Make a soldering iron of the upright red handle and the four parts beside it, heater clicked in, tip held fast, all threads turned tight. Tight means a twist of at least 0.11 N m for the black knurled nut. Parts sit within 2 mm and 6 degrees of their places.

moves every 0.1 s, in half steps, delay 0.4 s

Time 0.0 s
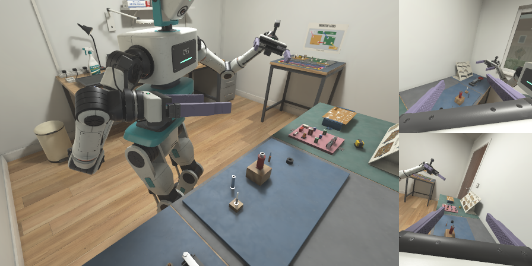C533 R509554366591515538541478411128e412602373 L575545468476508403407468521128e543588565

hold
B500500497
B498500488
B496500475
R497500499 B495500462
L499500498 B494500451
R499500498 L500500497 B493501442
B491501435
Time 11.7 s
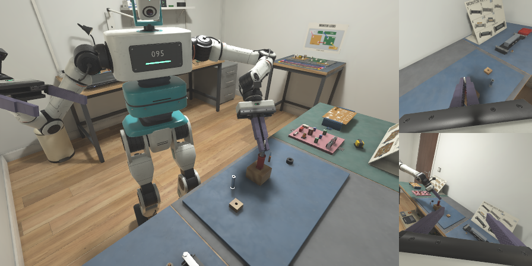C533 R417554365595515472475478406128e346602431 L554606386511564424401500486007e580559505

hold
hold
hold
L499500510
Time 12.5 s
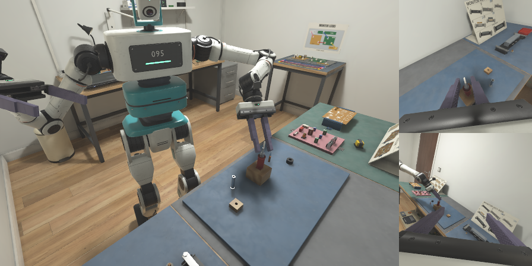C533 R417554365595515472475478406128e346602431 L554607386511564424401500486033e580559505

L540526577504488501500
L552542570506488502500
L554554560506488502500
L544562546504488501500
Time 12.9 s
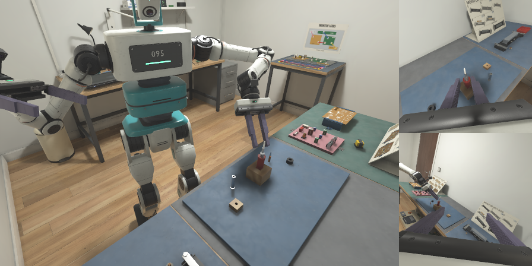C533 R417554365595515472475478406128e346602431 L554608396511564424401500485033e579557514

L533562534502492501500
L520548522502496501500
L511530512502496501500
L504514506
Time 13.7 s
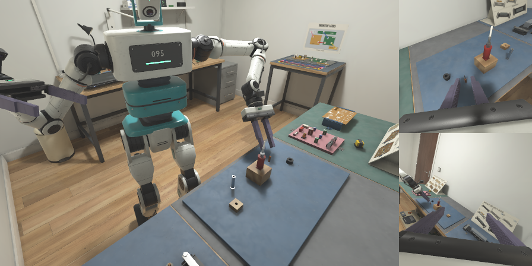C533 R417554365595515472475478406128e346602431 L569626416520568429404500472033e576551530

L504516482
L509526473
L508530469
L507526473e506520468
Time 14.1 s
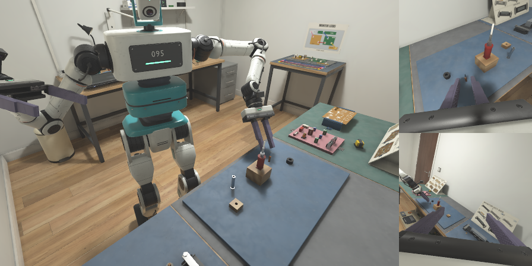C533 R417554365595515472475478406128e346602431 L570627416521568429404500472033e576551530

L505520479e506508475
Le502506488
L501502498501500498500
hold
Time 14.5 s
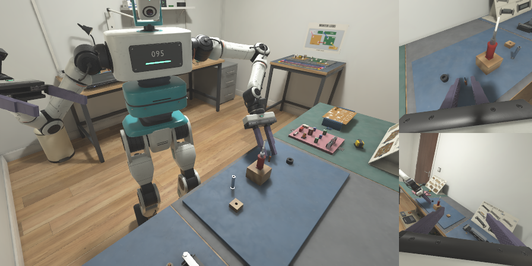C533 R417554365595515472475478406128e346602431 L571633410520568429404499472033e577556525

L501500498500500500468
hold
L500500500
hold
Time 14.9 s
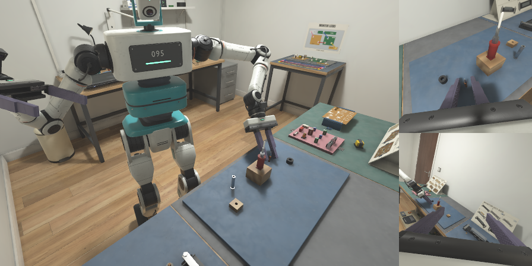C533 R417554365595515472475478406128e346602431 L572634408521568430404500472033e578558521

hold
hold
hold
hold
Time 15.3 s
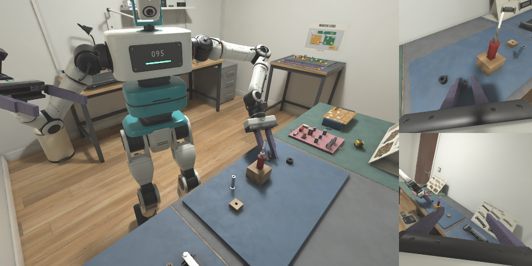C533 R417554365595515472475478406128e346602431 L572634408521568430404500472020e578558521

L500486500
L500472500
L499452497500502500500
L494438492
L488420485500502500500
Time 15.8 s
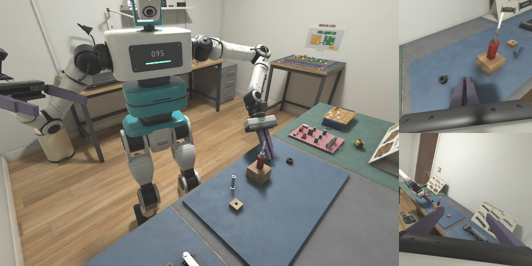C533 R417554365595515472475478406128e346602431 L572634408521568430404500472007e578558521

L482406477500504500500
L477402469500506500500
L471406461500508500500
L462414449500510500500
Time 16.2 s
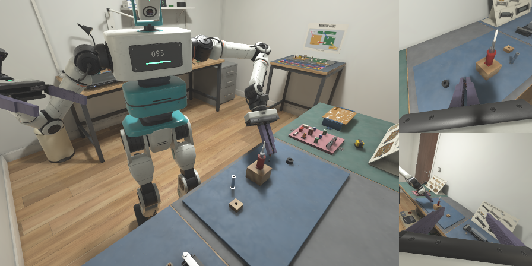C533 R417554365595515472475478406128e346602431 L571625407520568429404500472007e578554523

L455424441500512500500e512500432
L452438435500512500500e511498423
L455454441500510500500e507498429
L469482460498506499500
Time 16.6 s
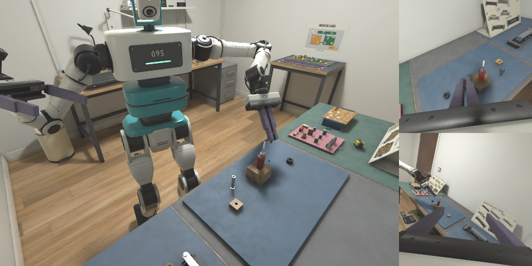C533 R417554365595515472475478406128e346602431 L566604401517568429403500476007e579552520

L485506480498504499500
L496514494
hold
hold
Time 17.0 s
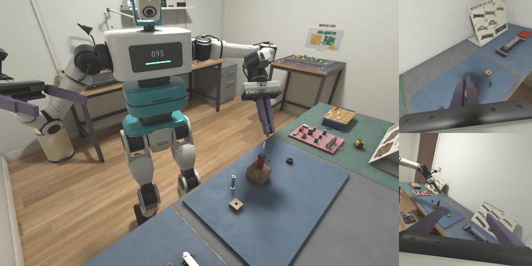C533 R417554365595515472475478406128e346602431 L556590388511568428401500485007e581552504

hold
L500506500
L501512503
L499516502
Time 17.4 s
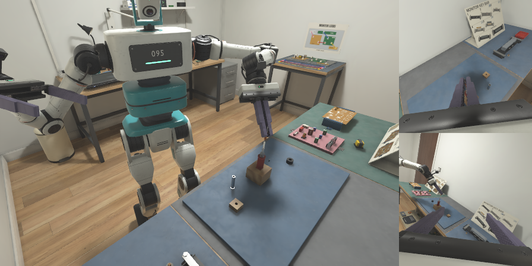C533 R417554365595515472475478406128e346602431 L554592386510568427401500487007e581553502

L500516500
L501524498
L500532500
L500528500
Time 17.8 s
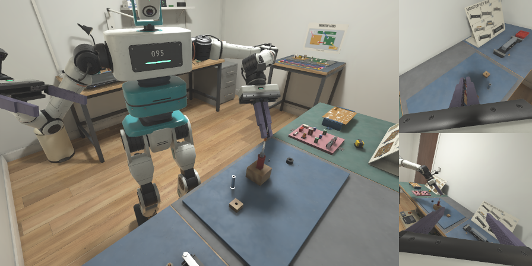C533 R417554365595515472475478406128e346602431 L554593386510568427401500486007e581553502

L500518500
hold
hold
L500502500
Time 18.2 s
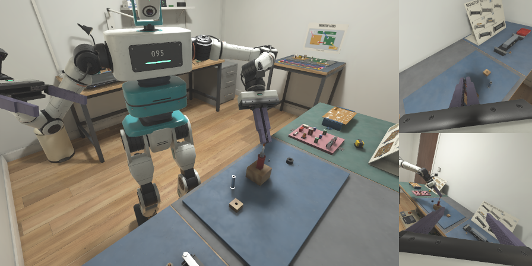C533 R417554365595515472475478406128e346602431 L554599386510568427401500487007e580555503

hold
L500502500500500500525
hold
hold
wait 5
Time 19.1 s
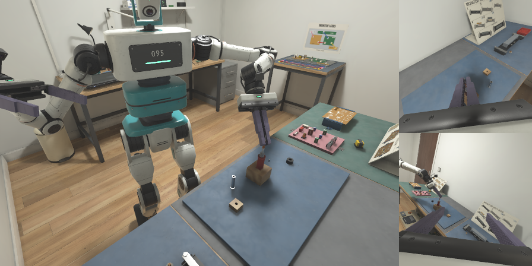C533 R417554365595515472475478406128e346602431 L554600386510567427401500487007e580556503

L499500502
L498500512
L495500528
L482508549
L465520560
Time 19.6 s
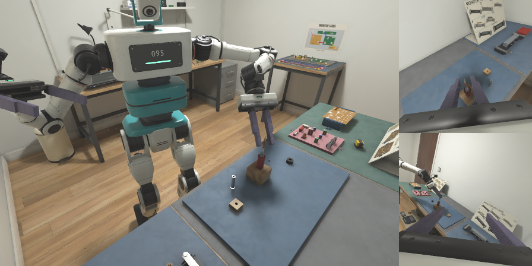C533 R417554365595515472475478406128e346602431 L554601386510568427401500487032e580556503

L443538538500502500500
L427556505
L422568474499502502500e494552430
L430568456497502501500e487556420
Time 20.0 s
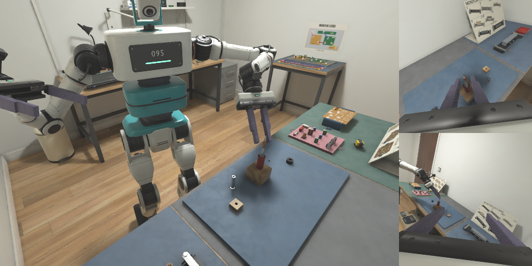C533 R417554365595515472475478406128e346602431 L552601392510568427401500487032e580555508

L446562446498502499500
L460554444498502499500
L473540455
L484524472
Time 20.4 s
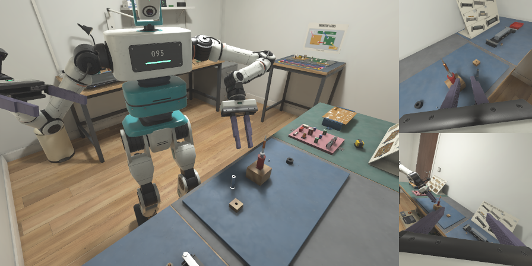C533 R417554365595515472475478406128e346602431 L538612395509567426401500488032e579562503

L494510487
hold
hold
hold
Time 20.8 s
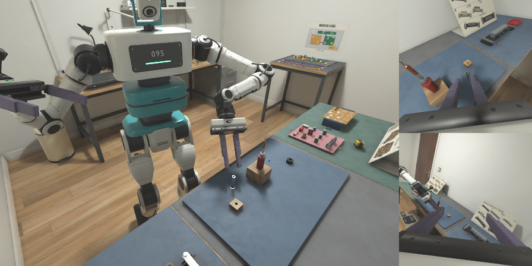C533 R417554365595515472475478406128e346602431 L529624383508566426401500489032e574573488

hold
L501508492
L501516484500502500500
L503524473
L503530467
L504526470
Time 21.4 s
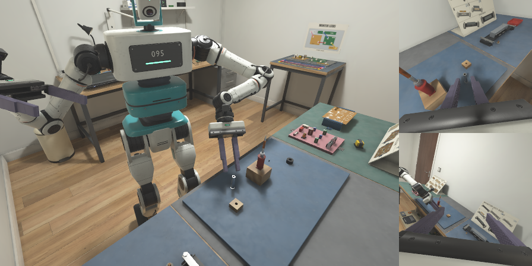C533 R417554365595515472475478406128e346602431 L528625382508566425401500489032e574574486

L503518478
L501510490
hold
L500500500
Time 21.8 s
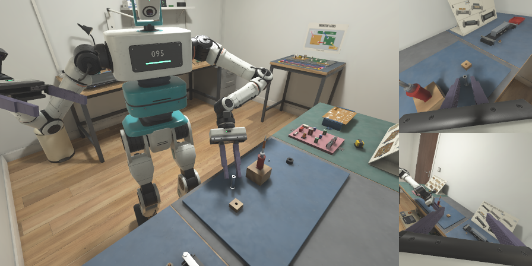C533 R417554365595515472475478406128e346602431 L528629377508566425401500490032e572577483

L500498500500500500468
hold
hold
hold
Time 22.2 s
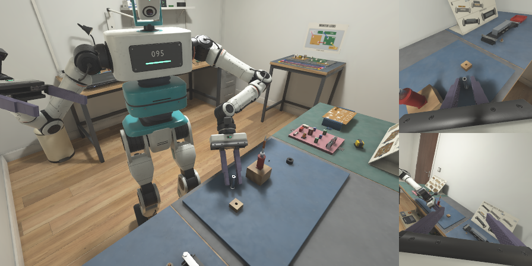C533 R417554365595515472475478406128e346602431 L529633373508566425401500490032e571578482

hold
hold
hold
hold
L500490500
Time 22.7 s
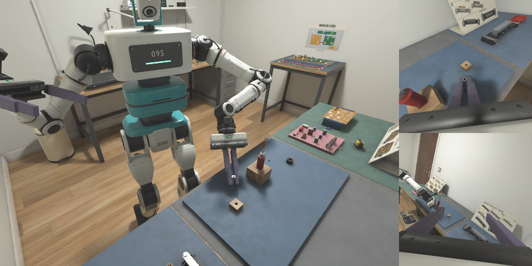C533 R417554365595515472475478406128e346602431 L529633373508566425401500490010e571578481

L500476500e506484496
L504458501e510474495
L508444503e513470500
L516428508500498500500e516464508
L525416513e520454515
L531408515
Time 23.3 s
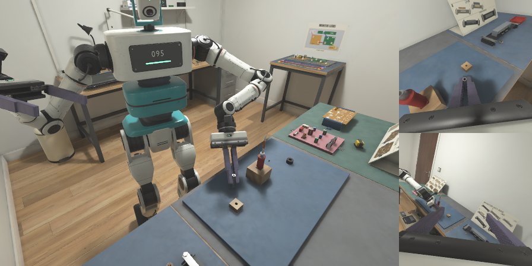C533 R417554365595515472475478406128e346602431 L529630373508566425401500490010e571576481

L533406515
L534408518
L538410519500498500500
L547416522
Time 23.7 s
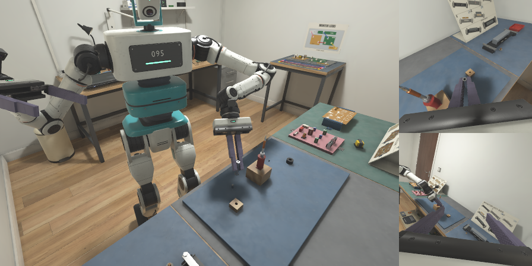C533 R417554365595515472475478406128e346602431 L532615375508566425401500489010e575568483

L554422527500498500500
L560440529500498500500
L558462528500498500500e504472550
L540490518500498500500
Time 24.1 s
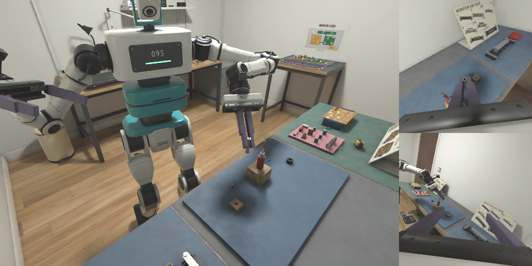C533 R417554365595515472475478406128e346602431 L540595379509566425401500488010e579558489

L516510508
L503514503
hold
L500500500
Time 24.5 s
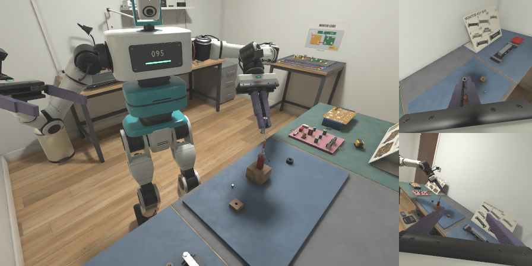C533 R417554365595515472475478406128e346602431 L552582385510566426401500487010e581551500

hold
L501502498
L500510500
L500522500
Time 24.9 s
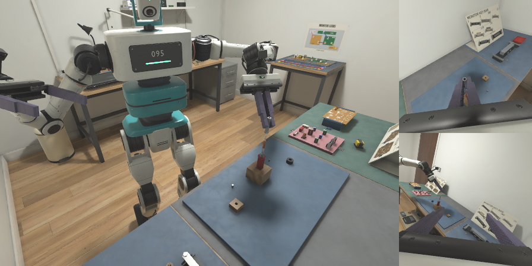C533 R417554365595515472475478406128e346602431 L554583386510566426401500486010e581551503

L500532500
L500538500
L500536500
L500534500
L500536500
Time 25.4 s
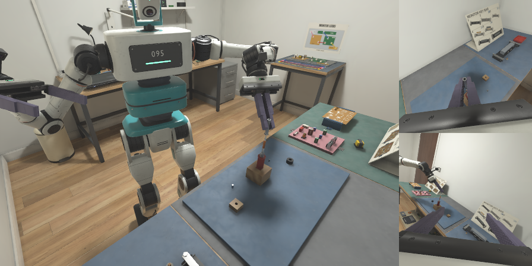C533 R417554365595515472475478406128e346602431 L554586386510566426401500487010e581552503

L500540500
L500538500
L500536500
L500528500
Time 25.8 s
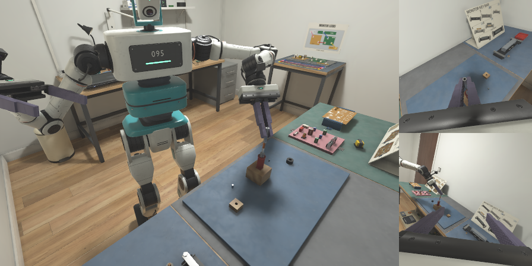C533 R417554365595515472475478406128e346602431 L554592386510566425401500487010e581554504

L500518500
L500508500
L500502500
hold
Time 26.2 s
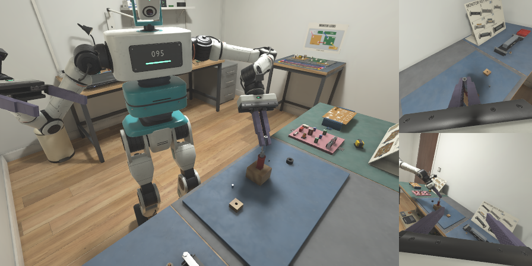C533 R417554365595515472475478406128e346602431 L554602386510566426401500487010e580557504

hold
L500502500500500500522
hold
hold
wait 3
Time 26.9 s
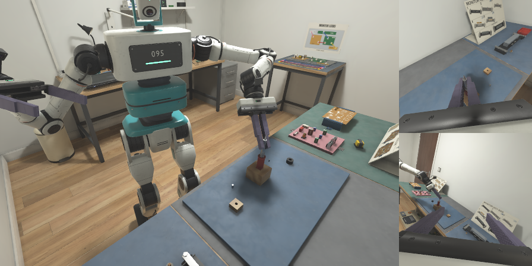C533 R417554365595515472475478406128e346602431 L554604386510566425401500486010e580558504

L500500506
L498500518
L498500537502500501518
L501504561506498502500
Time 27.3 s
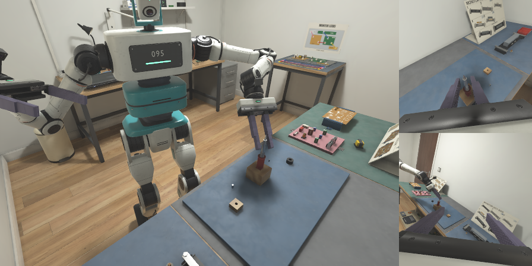C533 R417554365595515472475478406128e346602431 L554604386510566426401500486032e580558504

L514514564513492504500
L534524543522486510500
L546530522528484511500e503488484
L549530512530484512500
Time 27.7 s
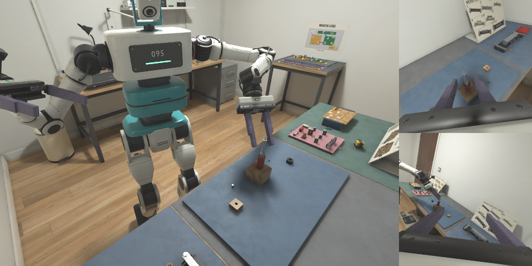C533 R417554365595515472475478406128e346602431 L554604392510567426401500486050e580557508

L549528512528482511500
L548530514528482511500
L548530514530482512500
L549528512530482512500
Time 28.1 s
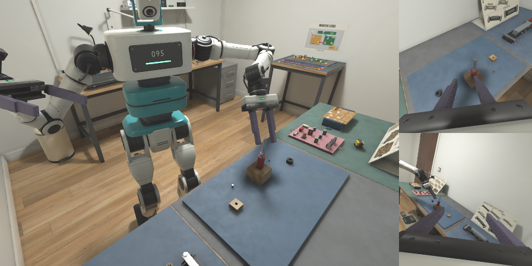C533 R417554365595515472475478406128e346602431 L560609400512577437403497478050e580554512

L549526512528484510500
L548528514528484510500
L548528514528482511500
L548526514528482511500
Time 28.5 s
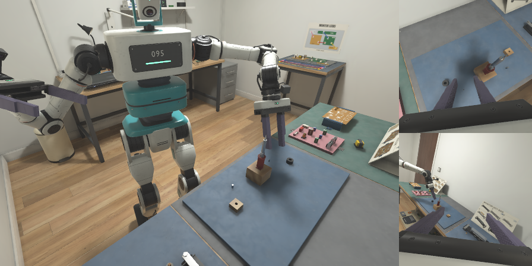C533 R417554365595515472475478406128e346602431 L572616403511591459408494462050e581554505

L544524513528484510500
L540522511525484508500
L532518511519486506500
L523512508513492504500
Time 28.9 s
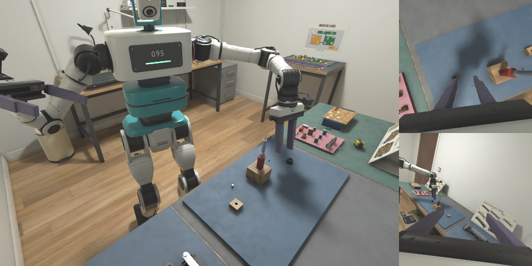C533 R417554365595515472475478406128e346602431 L583622406506598481414495450050e580555496

L511506504508496503500
hold
hold
hold
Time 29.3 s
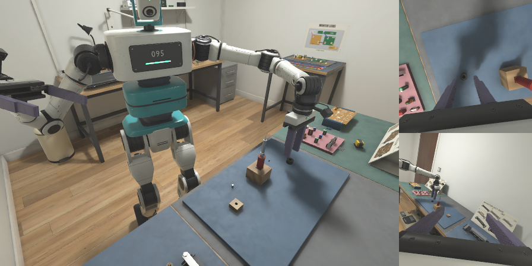C533 R417554365595515472475478406128e346602431 L590627409500600498420499440050e578556485

L500512500
L500524500
L500538500
L501544498
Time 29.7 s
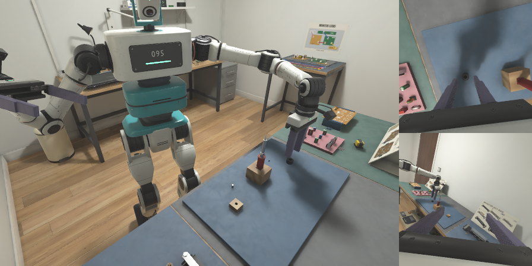C533 R417554365595515472475478406128e346602431 L591627409500600500420500440050e578557483

L500540500
L500528500
L500516500
hold
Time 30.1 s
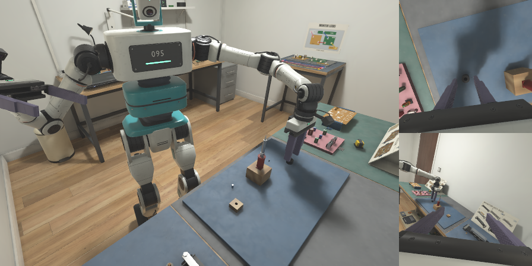C533 R417554365595515472475478406128e346602431 L591633409500600500420500439050e577558482

hold
L500498500501500498460
L500498500501500498460
L500500500500500500460
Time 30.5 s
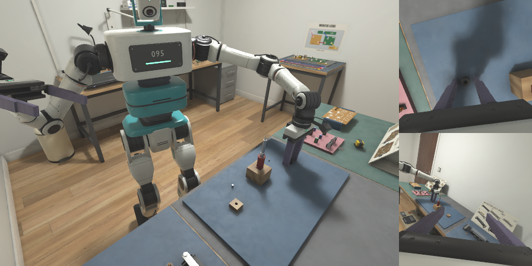C533 R417554365595515472475478406128e346602431 L591638409500600500420500439050e577561482

hold
L500500500500500500466
hold
hold
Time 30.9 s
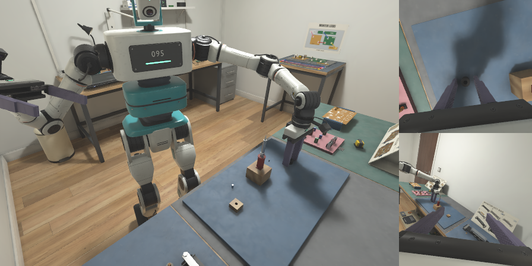C533 R417554365595515472475478406128e346602431 L591638409500600501420501440045e577561482

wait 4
L500490500
L498476499
L491458495500494500500
L480442489500486500500
L468428483500480500500
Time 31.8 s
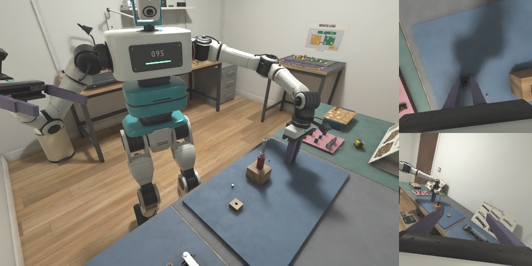C533 R417554365595515472475478406128e346602431 L591638409500600501420501440025e577561482

L459420478500476500500
L454418474499472502500
L454416474501472503500e494466473
L453416476502472501500
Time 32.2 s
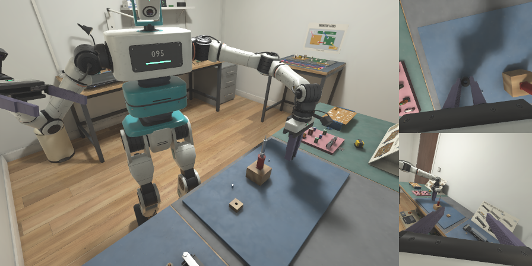C533 R417554365595515472475478406128e346602431 L589630408501600500423500436025e577558482

L453418476502472501500
L452420473500472500500
L450422473500472500500
L443428468500474500500e480454460
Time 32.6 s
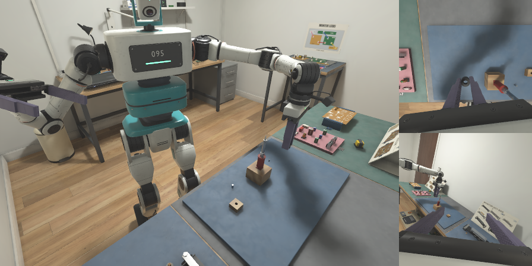C533 R417554365595515472475478406128e346602431 L580612402500600500438500422025e577552477

L436440466500474500500e477444461
L436466466500480500500e475454460
L441494468499488502500e478480465
L465516480499494502500
